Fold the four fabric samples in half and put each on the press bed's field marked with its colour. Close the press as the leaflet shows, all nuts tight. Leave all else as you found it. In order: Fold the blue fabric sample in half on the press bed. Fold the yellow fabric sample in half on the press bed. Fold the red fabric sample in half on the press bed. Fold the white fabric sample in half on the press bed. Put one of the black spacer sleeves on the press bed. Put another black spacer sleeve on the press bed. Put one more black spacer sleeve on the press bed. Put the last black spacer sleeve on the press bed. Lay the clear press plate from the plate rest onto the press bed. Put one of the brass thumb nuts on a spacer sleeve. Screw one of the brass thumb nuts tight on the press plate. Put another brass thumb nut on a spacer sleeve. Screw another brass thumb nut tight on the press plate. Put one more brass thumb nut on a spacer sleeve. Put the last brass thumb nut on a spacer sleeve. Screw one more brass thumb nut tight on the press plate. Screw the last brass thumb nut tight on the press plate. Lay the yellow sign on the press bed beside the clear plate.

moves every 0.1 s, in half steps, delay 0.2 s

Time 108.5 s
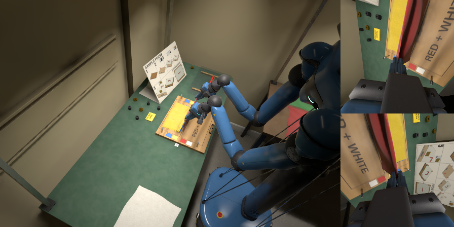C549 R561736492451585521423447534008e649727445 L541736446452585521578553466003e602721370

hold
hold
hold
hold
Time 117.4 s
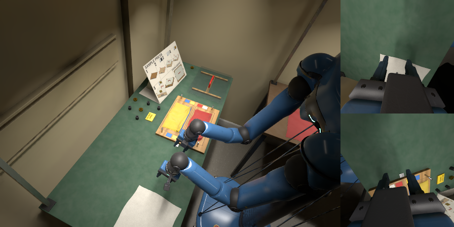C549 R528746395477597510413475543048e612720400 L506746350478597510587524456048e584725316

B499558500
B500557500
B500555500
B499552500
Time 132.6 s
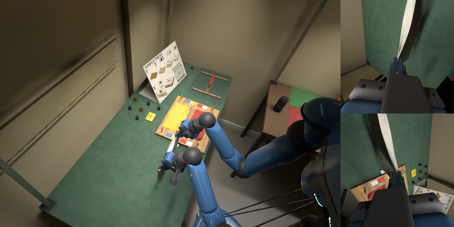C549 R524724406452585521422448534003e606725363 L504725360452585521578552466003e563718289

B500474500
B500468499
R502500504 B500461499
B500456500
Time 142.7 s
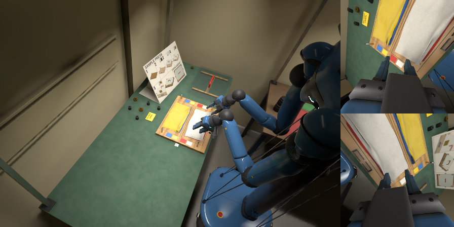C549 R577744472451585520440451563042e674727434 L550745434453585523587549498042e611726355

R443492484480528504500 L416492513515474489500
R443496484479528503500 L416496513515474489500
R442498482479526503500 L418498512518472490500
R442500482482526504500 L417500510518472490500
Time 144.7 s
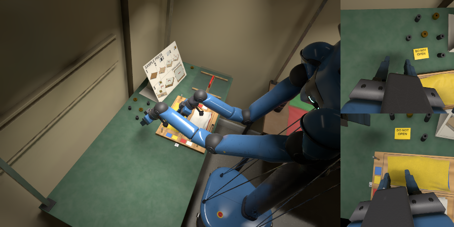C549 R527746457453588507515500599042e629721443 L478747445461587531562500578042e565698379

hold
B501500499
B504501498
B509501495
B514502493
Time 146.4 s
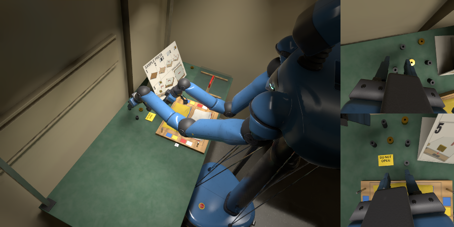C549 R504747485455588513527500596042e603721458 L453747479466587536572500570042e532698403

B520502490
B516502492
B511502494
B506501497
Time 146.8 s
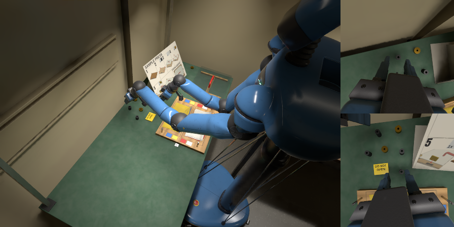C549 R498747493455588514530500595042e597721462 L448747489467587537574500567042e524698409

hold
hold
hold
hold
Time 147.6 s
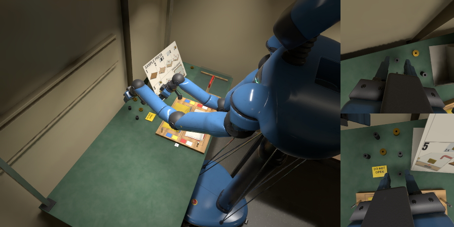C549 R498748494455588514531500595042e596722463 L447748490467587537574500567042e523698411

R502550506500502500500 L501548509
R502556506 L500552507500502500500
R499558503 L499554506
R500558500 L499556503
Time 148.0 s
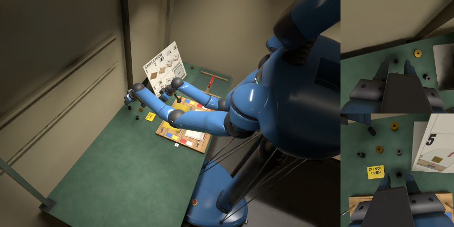C549 R498758495455588515532500595042e598722462 L447758491467587537575500566042e521696412

R502554499 L500554500
R502538499 L502540499
R500522500 L502522499
R500510500 L500510500
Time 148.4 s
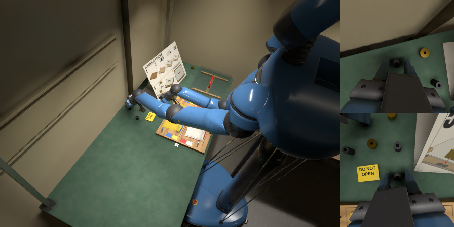C549 R498770495455588515532500595042e600723462 L447770492467587537575500566042e518690416

hold
hold
hold
hold
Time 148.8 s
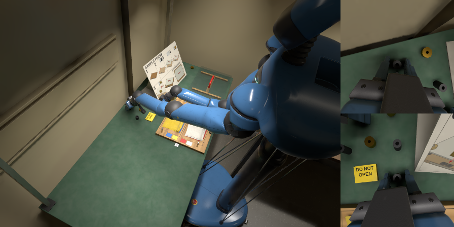C549 R498771495455588515532500595042e600723462 L447771492467587537575500566042e517687417

R500500500500500500460 L502500499500500500460
R500500500500500500460 L502500499500500500460
R500498500500500500460 L500498500500500500460
R502498499500500500465 L500498500
L500498500501500502466
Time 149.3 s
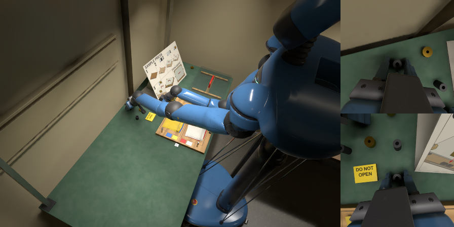C549 R498771495455588515532500595021e600723462 L447771492467587537575500566027e517688417

R500500500
L500500500500500500500
L500500500
hold
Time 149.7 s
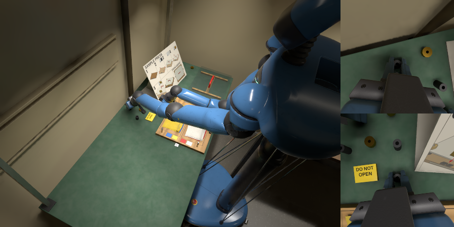C549 R498771495455588515532500595020e600723462 L447771492467587538575500566020e517688417

hold
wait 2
R500484500 L500484500
R503466501 L502466499
R504448502 L507450496
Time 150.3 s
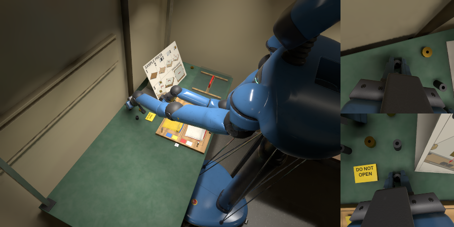C549 R498770495455588515532500595020e600723462 L447770492467587538575500566020e518690416

R509438503 L512438490
R523434506500502500500 L521434481
R536436508500504500500 L532436472500498500500
R547444510500506500500 L543444463
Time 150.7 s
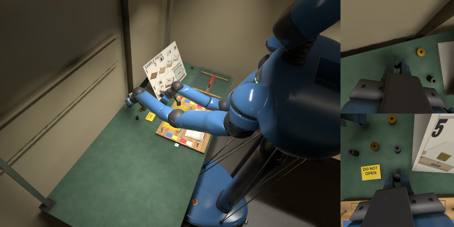C549 R499759496455588515532500595020e600723462 L449759490467587538575500566020e524701410

R555454512 L549454458500498500500
R556466516499504498500 L553466453
R554476520499506498500 L557476451499498498500
R548488526502506499500 L560488449499496498500
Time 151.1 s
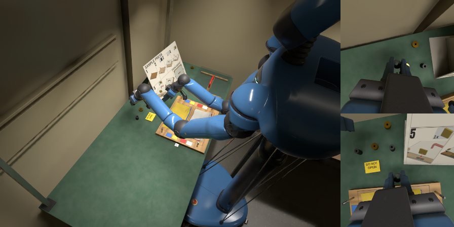C549 R512746499456588516535501594020e606725462 L460746480466586538574500567020e534711401

R540496529502506499500 L562498448
R535498532500506500500 L562502448500496500500
R532500531500508500500 L560500449
R531500532500508500500 L559500447497496499500
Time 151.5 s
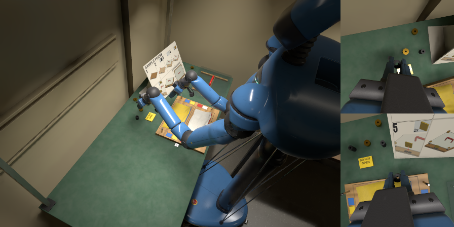C549 R520744504457588518539500592020e611726461 L472744470466586537573500569020e544720391

R529498534500506500500 L560502446
R531498532502506499500 L562502448500498500500
R531500532502506499500 L560502449500496500500
R532500531500506500500 L562502448
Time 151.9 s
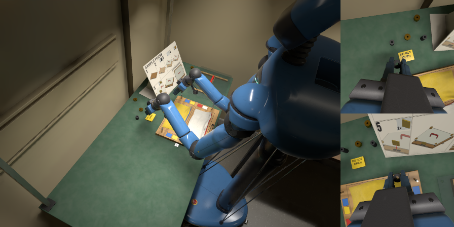C549 R527744511458588520544500590020e614726462 L485744458465587535571500571020e555725380

R534500530500506500500 L560504449499498498500
R530510524 L550512456
R526522519 L539522465
R520524513 L528524477
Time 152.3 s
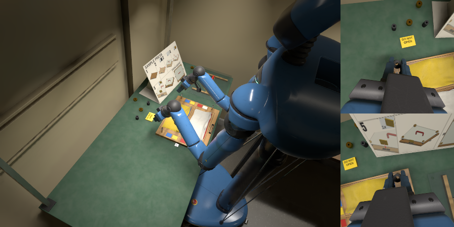C549 R534745518459588522547500588020e617727462 L498745447464587535569500572020e565728368

R514518507 L518520484
R507508503 L509510492
R503502501
hold
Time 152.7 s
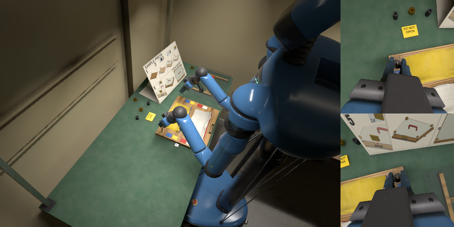C549 R538749521459588522547500588020e619727460 L504749442464587534569500572020e570728362

hold
R500500500 L500500500
R500504500 L500502500
R500506500 L500506500
R502508499 L500508500501498502500
R502510499 L500510500
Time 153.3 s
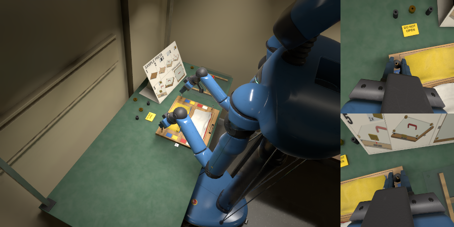C549 R538750521459588522548500588020e620727460 L504750442464587534569500572020e570728362

R502510499 L501510502
R500510500 L501510502
R500512500 L500510500
R500512500 L502510499
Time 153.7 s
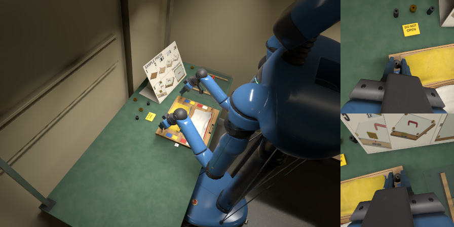C549 R539752521459588522548500588020e620727459 L504752442463586534568500573020e570728361

R500510500 L502510499
R502510499 L500512500
R500512500 L500512500
R500512500 L500510500
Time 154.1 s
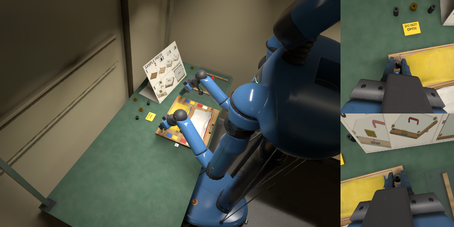C549 R539755521459588522548500588020e621728459 L504754442463586534569500573020e571728360

R500510500 L500510500
R500510500 L500510500
R500510500 L500510500
R500510500 L500510500
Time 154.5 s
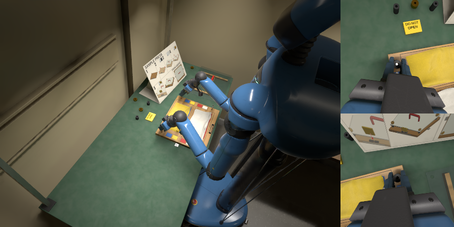C549 R539757521459588522548500588020e622728458 L504757442463586534569500573020e571728360

R500510500 L500510500
R502514499 L500512500
R498500501500500500500 L498500501500500500500
R500500500 L500500500499500498500
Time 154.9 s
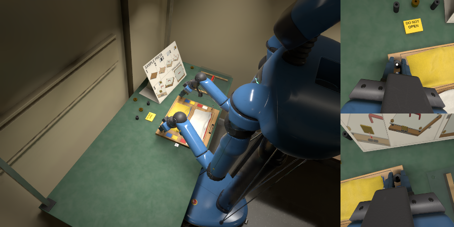C549 R539758521458588523548500588020e622727458 L504758442463586535569500573020e572728359

hold
R500500500
hold
hold
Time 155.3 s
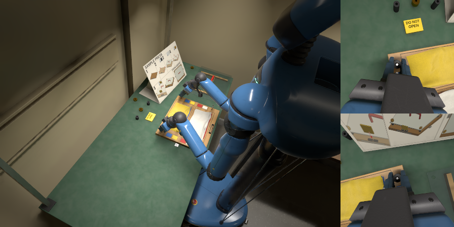C549 R539759521459588522547500588020e622728458 L504759442464587534569500573020e572728359

hold
R500502500497500499500 L500502500
L500504500
R502504499 L500506500
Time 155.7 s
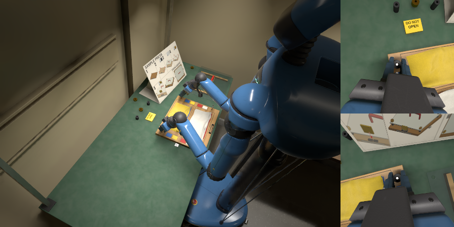C549 R539759521458588522548500588020e622728458 L504759442463586535569500573020e572728359

R502508499 L500508500
R500512500 L500510500
R500510500 L500512500499500498500
R500510500 L500512500
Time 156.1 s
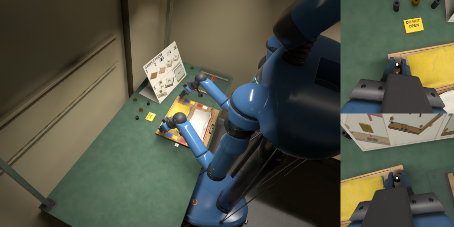C549 R539760520459588522548501588020e622728458 L504760442463586535569500573020e572728359

R500510500 L500510500
R500510500 L500510500
R500510500 L500510500
R500510500 L500510500
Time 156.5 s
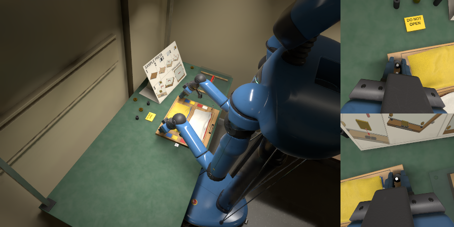C549 R539763520459588522547501588020e623728457 L504763442464587534569500573020e572728359

R500510500 L500510500
R500508500 L500510500
R502506499 L500506500
R502504499 L500504500
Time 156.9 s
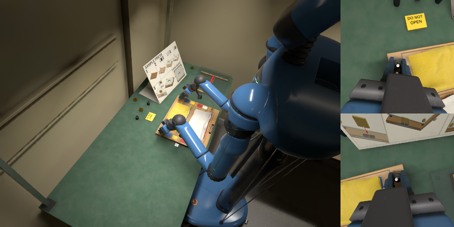C549 R539765521459588522547501588020e623728457 L504765442464587534569500573020e572728358

R500502500500502500500
hold
hold
hold
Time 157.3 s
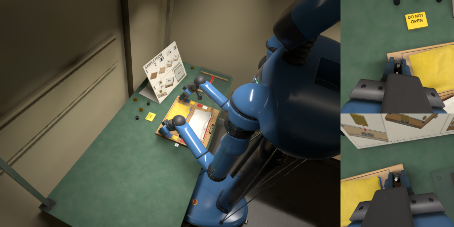C549 R539766520459588522548501588020e623728457 L504766442464587534569500573020e572728358

R500498500500500500520 L500500500500500500520
hold
hold
hold
hold
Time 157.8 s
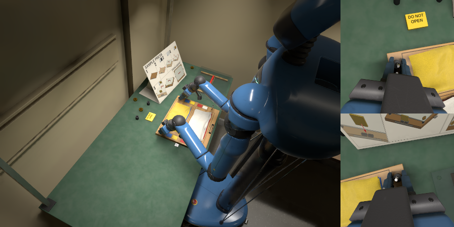C549 R539766520459588522548501588040e623728457 L504766442464587534569500573020e572728358

hold
hold
hold
hold
hold
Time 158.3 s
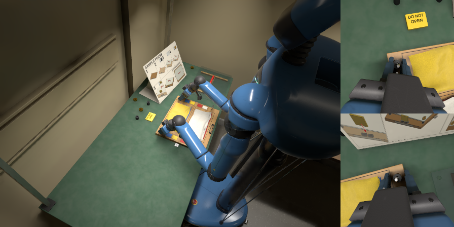C549 R539766520459588522548501588040e623728457 L504766442464587534569500573040e572728358

hold
hold
R500492500 L500490500
R500476500 L500474500
R499458498 L498458501500502500500
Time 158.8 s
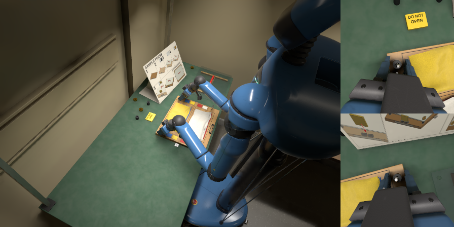C549 R539765520459588522548501588040e623728457 L504765442464587534569500573040e572728358

R496442498500502500500 L497442502500504500500
R483434497500506500500 L490434507499508498500
R467434493500510500500 L477434515499512498500
R450450482499514498500 L464450526497518499500
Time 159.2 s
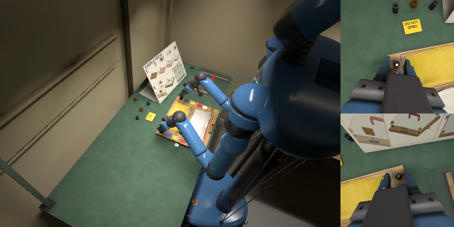C549 R537753520459588523550501586040e620727459 L503753443465587535571500570040e570728362

R440476470500518500500 L456476531497526499500
R435494459500520500500 L456494531496528498500
R437500451500518500500 L458500530496526498500
R439500447501518502500 L459500529497524499500
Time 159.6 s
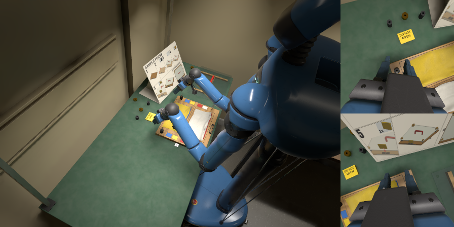C549 R525747514463589528561500579040e611726462 L494747449473588539582500557040e560727372

R441500446501518502500 L458500527497524499500
R439500451500518500500 L456500531497524499500
R436500456500520500500 L451500534497526499500
R432502468500520500500 L447502537497530499500
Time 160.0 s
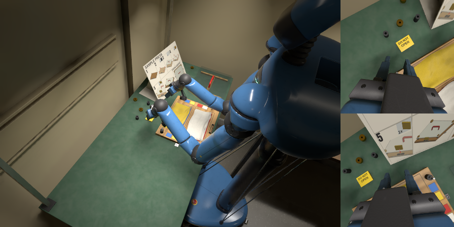C549 R511747502467588534572500570040e602724461 L485747456481589541592501540040e550724381

R430504488501522502500 L445506536497530499500
R428508504501522502500 L447508537497530499500
R425510513500522500500 L451510534497530499500
R429510520500520500500 L456510531497526499500
